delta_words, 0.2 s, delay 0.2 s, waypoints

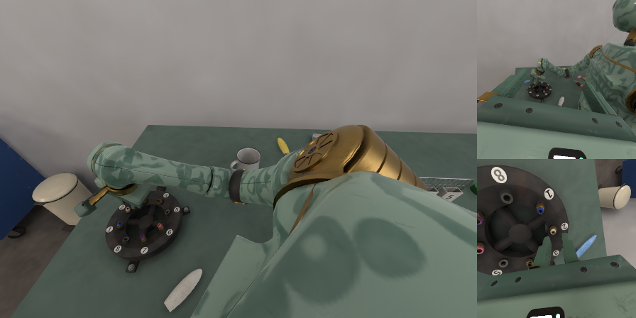R -311 453 292, -33 93 17, -89 -37 26, 22. L -334 121 -172, 39 7 92, 91 12 -40, 110. Base. Head -61 44. Camera 529, 0 69 72, 100 0 0

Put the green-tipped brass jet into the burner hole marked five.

R right 43 up 50 away 70 tipaway 17 ccw 9 tipright 11 close 5 L right 0 tipaway 0 B500500500 E503500
